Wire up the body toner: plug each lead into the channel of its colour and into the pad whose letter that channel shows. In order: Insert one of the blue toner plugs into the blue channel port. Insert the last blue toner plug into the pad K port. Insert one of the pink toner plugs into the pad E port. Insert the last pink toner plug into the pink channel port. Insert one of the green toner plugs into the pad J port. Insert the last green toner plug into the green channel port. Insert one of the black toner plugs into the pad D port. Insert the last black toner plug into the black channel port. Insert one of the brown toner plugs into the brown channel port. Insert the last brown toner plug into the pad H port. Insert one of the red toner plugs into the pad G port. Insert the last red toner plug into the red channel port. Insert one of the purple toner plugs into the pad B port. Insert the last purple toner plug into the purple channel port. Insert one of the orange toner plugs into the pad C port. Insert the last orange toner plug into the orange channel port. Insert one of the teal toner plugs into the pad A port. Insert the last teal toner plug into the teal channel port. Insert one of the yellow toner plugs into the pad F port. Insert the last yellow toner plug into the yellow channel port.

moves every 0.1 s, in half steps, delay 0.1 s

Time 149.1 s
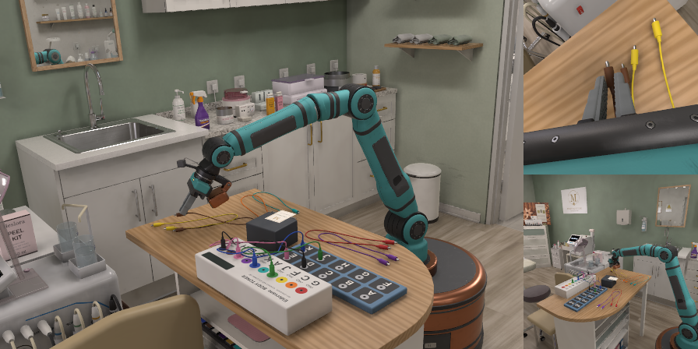C519 R427665657444582488480500598011

R547360523501568472500
R555368527498580468500
R559376530495586466500
R563382529491588465500
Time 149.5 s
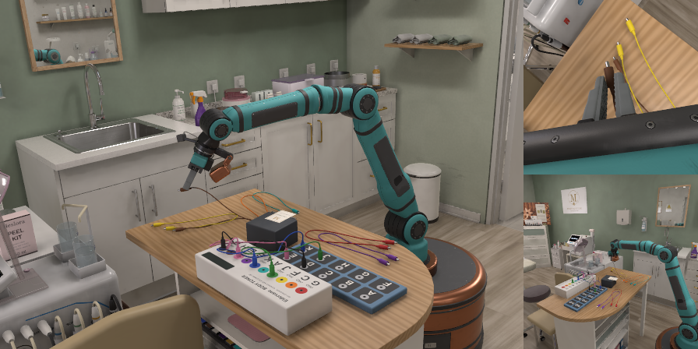C519 R433647660453588503508501600011

R564386526489588465500
R566388521484588465500
R564388519481588469500
R564388517475588471500
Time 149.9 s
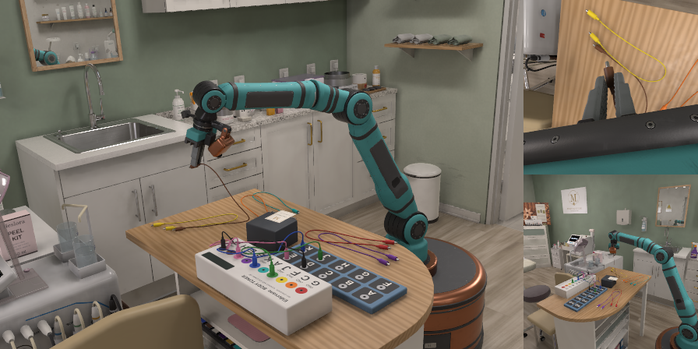C519 R442629664475596515553501585011

R562386517472588474500
R561386515469588478500
R560386514468588483500
R558386512466588487500
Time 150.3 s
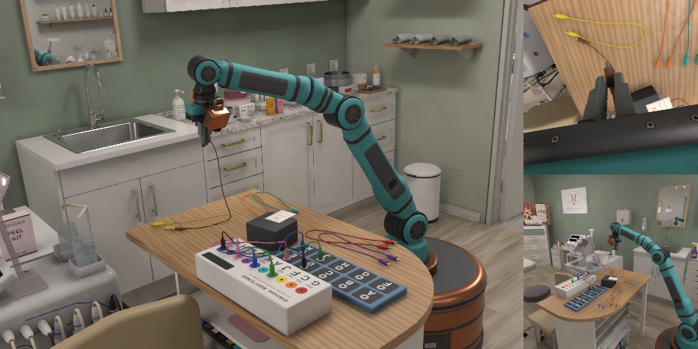C519 R452609667496600506589501547011

R554388511465586491500
R551390510464582493500
R545398508468576498500
R539410509470568500500
